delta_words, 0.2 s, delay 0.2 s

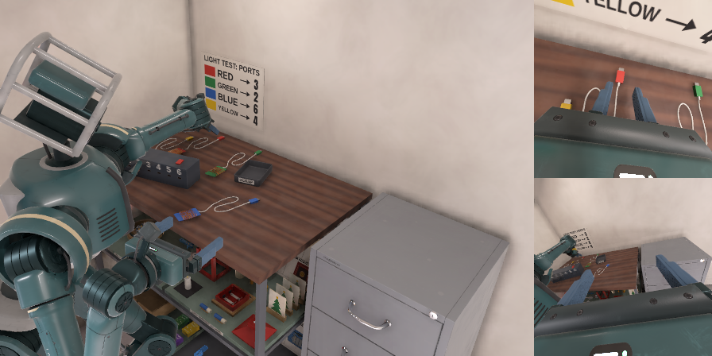R -131 538 732, 50 7 86, 86 2 -50, 110. L -205 782 1784, 47 70 54, 75 0 -66, 36. Base. Camera 842, 1 49 87, 100 -3 0

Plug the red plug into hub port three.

R right 0 L right 7 down 6 away 5 tipaway 0 B500500500
